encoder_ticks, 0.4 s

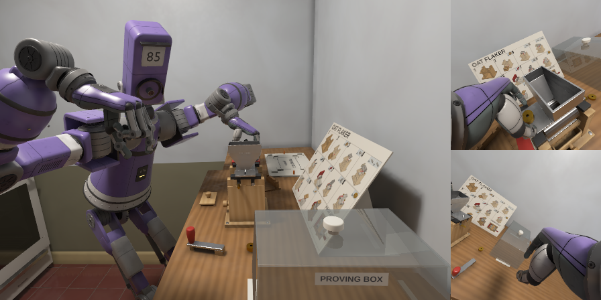R joints 112 75 -36 102 95 -86 4, 487 -341 319, 19 9 -98, 89 41 20, 17, tips 15 24 124, 15 69 125, 7 43 74, -10 40 66. L joints 145 48 -95 132 71 -87 110, 469 105 184, 9 -22 -97, -93 -36 -1, 30, tips 15 -15 125, 16 -78 126, 6 -43 74, -10 -40 66. Torso joints 370. Base. Camera 912 -657 437, -55 79 -25, 83 56 -6
3327,2900,1637,3212,3133,1064,2090,17,15,24,124,15,69,125,7,43,74,-10,40,66,3693,2600,970,3556,2855,1053,3301,30,15,-15,125,16,-78,126,6,-43,74,-10,-40,66,370,0,0,2048

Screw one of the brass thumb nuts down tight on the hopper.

3326,2898,1636,3210,3132,1065,2090,17,15,25,124,15,69,125,6,43,74,-10,40,65,3678,2636,968,3512,2845,1077,3228,23,15,-16,125,16,-79,126,6,-44,73,-10,-40,66,370,0,0,2048
